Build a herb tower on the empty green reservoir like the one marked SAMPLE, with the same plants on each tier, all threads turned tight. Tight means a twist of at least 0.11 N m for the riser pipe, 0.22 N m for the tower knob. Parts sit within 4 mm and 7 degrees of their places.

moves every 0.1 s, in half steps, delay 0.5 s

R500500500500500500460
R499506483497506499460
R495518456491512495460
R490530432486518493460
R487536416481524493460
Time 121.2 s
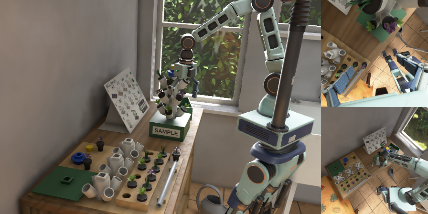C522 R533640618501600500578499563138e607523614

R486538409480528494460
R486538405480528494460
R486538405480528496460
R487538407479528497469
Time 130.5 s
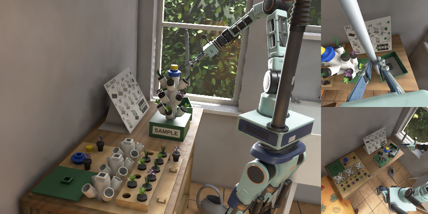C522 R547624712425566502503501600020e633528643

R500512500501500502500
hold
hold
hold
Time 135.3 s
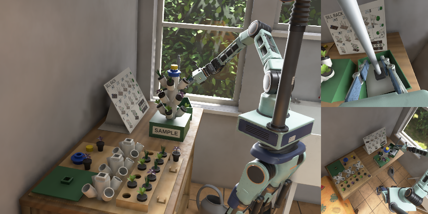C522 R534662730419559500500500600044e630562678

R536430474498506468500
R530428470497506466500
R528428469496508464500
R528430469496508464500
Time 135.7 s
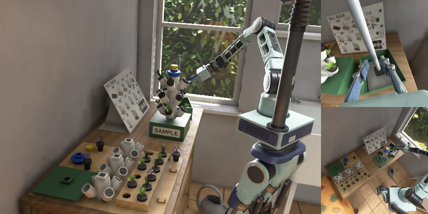C522 R540657730420560500500500600044e633556674

R526428470496508464500
R528428471496508464500
R528428471496508462500
R528428469494510463500
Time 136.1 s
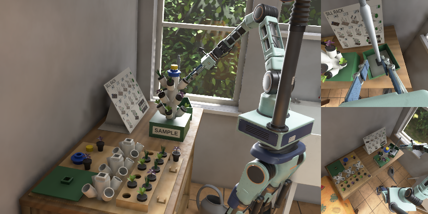C522 R550641725435576504505500600044e627538657

R528428469494510463500
R528428471494508463500
R528430471492508464500
R524440476493508470500
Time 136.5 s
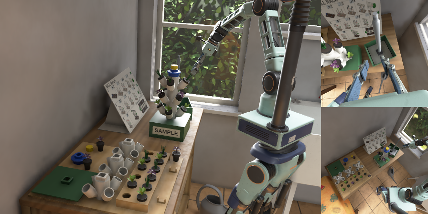C522 R556628719454589505511500599044e620528641

R517454481493506477500
R508474489
R503492496499500494500
hold
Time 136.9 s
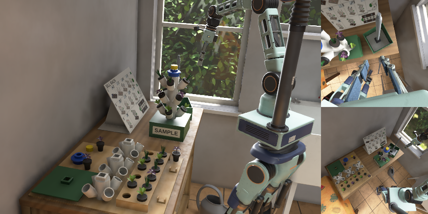C522 R562612712480598504518500598044e617526633

R498502501500500500500
R498502501 B501501500
B508505500
B521512500
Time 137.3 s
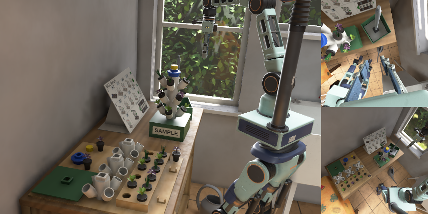C522 R567600707499600500523500597044e614526633

B535519500
B542523500
B543524500
B536520499
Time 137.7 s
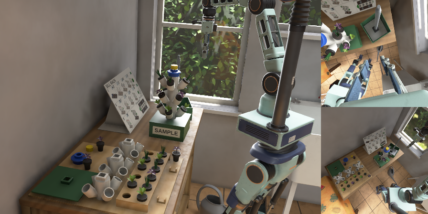C522 R567600707500600500523500597044e613526633

B523513499
hold
hold
hold
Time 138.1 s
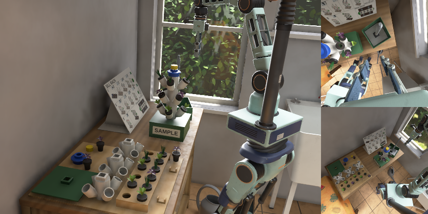C522 R553600713500600500523500597044e600526639

hold
hold
hold
R495494504500490500490
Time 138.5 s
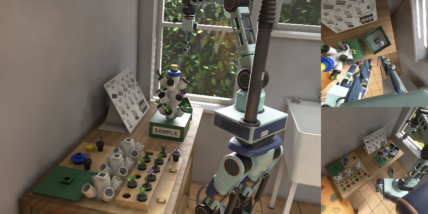C522 R541601718501600500523500597044e588526644

R490490511500480500500
R486488518500472500500
R486490518500468500500
R484492518500466500500
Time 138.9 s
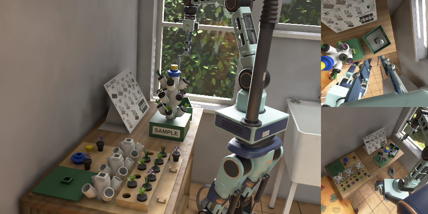C522 R543600717500600500523500597044e589526643

R483494519500464500500
R483496521500464500500
R484500518500466500500
R485504520500466500500
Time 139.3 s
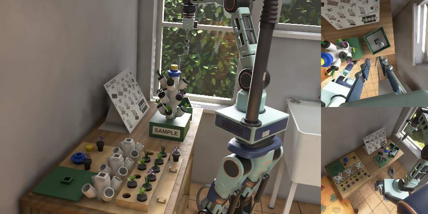C522 R541599719500600500514500599034e588528646

R483506521500466500500
R483510519500466500500
R484512518501466502500
R487510515501472502500
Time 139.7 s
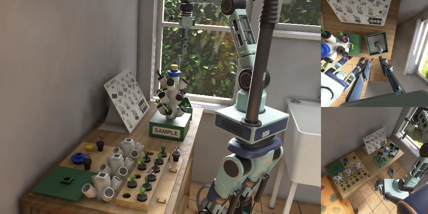C522 R537597724501600500484500599034e585531651

R491508513500480500500
R494506507500488500500
hold
hold
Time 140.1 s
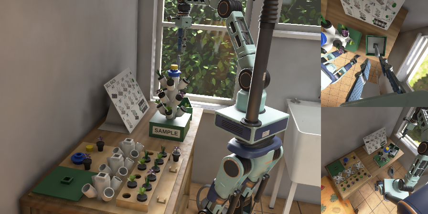C522 R534598728501600499462501593034e583535656

hold
hold
R501520497
R503540496502502499500
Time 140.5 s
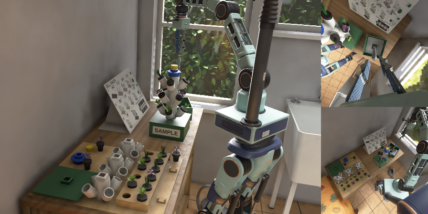C522 R532600731500600499445501584034e581538659

R502552499
R500552500
R500550500
R500542500
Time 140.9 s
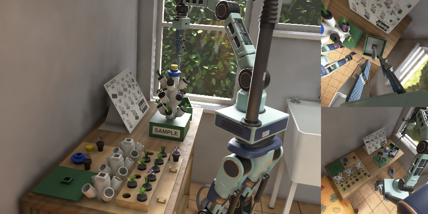C522 R532600731500600499444500583034e582538659

R500524500
hold
hold
hold
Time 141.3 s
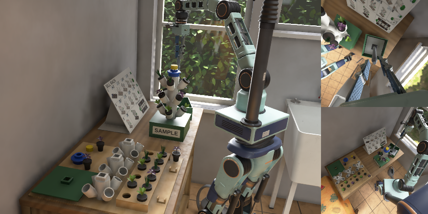C522 R532610730501600500445500584034e582537659

hold
hold
hold
R502500499
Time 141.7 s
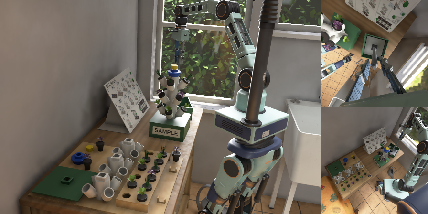C522 R532616730501600500445500584034e582537659

R502500499500500500480
hold
hold
hold
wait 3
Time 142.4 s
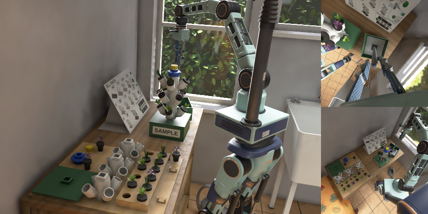C522 R532616730500600500445500584034e582537659

R500500500500500500490
hold
hold
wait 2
R500500500500542500500
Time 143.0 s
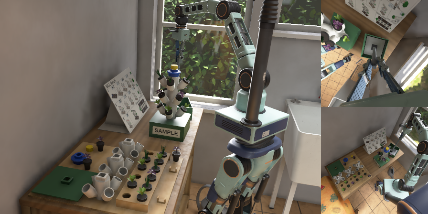C522 R532616730500600500445500584020e582537659

R500500500500586500500
R500500500500604500500
R500500500500604500500
R500500500500606500500
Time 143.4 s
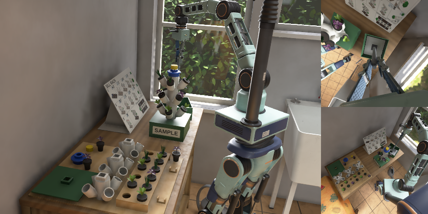C522 R532616730500600500445500584019e582537659

R500500500500604500500
R500500500501604502500
R500500500501604502500
R501500502500606500500
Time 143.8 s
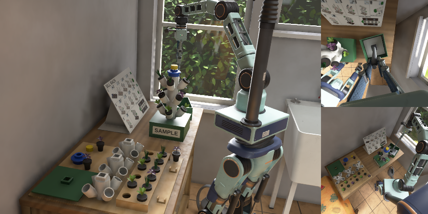C522 R532616730501600500503500600019e580537658

R501500502500606500500
R503500501500604500500
R503500501500604500500
R503500501500604500500
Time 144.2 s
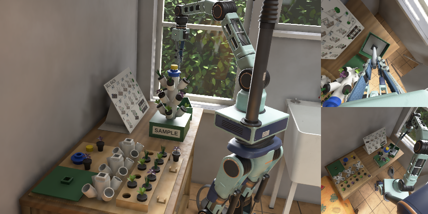C522 R532616730501600500573500569019e577537656

R503500501502604499500
R503500501502604499500
R503500501502604499500
R504500503500604500500
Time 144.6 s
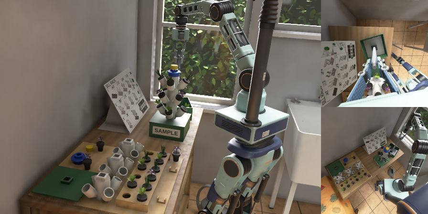C522 R532616730501600500600499497019e573538654

R503500501502606499500e478506486
R504500500502604499500
R504500500502600499500
R504500500502576499500
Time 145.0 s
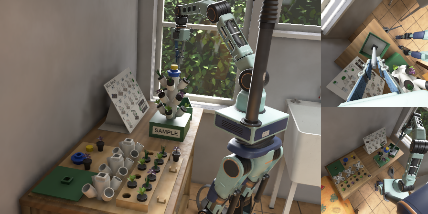C522 R532616730501600499569499428019e570539652

R504500500502548499500
R504500500502536499500
R504500500502536499500
R504500500502534499500
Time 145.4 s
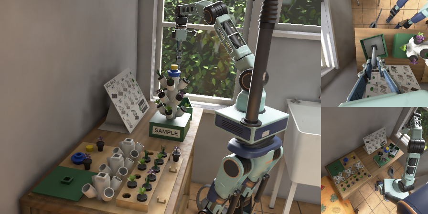C522 R532616730500600499498499400019e566540650

R504500500502538499500
R504500500502562499500
R504500500501582497500
R504500500499558498500
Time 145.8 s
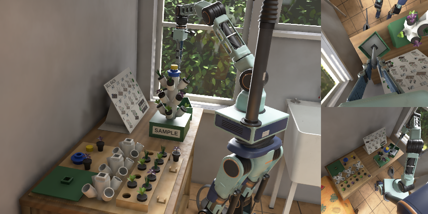C522 R532616730500600499460499408019e564541649

R504500498499522498500
hold
hold
R504500500499500498514
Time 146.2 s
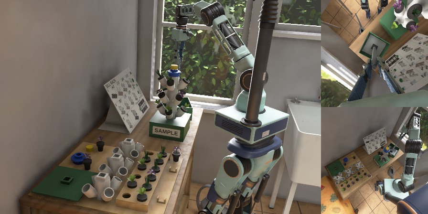C522 R532616730499600500434499425019e562542648

hold
hold
R499502498500498500500
R497502499500490500500
